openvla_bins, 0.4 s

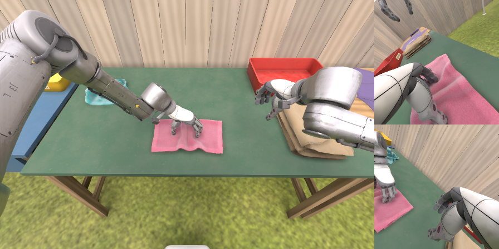R 260 -53 591, -3 54 84, -19 -83 52, 49, tips 13 18 134, 25 83 135, 7 83 135, -11 83 131. L -7 41 778, 1 66 76, -100 0 1, 89, tips 10 1 134, 25 -102 135, 7 -106 135, -11 -97 131. Base. Head 0 49. Camera 634, 0 -66 -75

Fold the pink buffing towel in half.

126 131 130 128 118 115 92 128 133 128 128 124 128 128 124 128 128 124 128 129 124 123 128 128 128 120 130 103 127 127 142 128 128 137 128 128 128 128 128 128 128 128 128
